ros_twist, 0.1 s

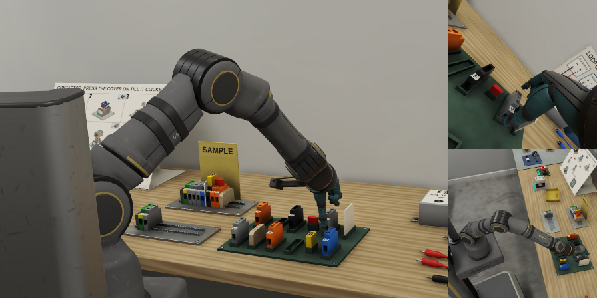R 583 -293 54, 27 -7 -96, 93 -25 28, 48, tips 13 -3 105, 12 78 107, 5 36 62. Base. Camera -842 -444 555, 94 25 -24, 24 -97 -7

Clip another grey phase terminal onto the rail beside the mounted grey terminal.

twist: {linear: {x: 0.008, y: 0.007, z: -0.025}, angular: {x: 0.00, y: 0.00, z: 0.00}}
gripper: {position: 0.046}
thumb: {thumb_x: 0.000, thumb_y: 0.020, thumb_z: 0.000}
index: {index_x: 0.000, index_y: -0.020, index_z: -0.010}
middle: {middle_x: 0.000, middle_y: 0.000, middle_z: 0.000}
cmd_vel: {linear: {x: 0.000, y: 0.000}, angular: {z: 0.00}}
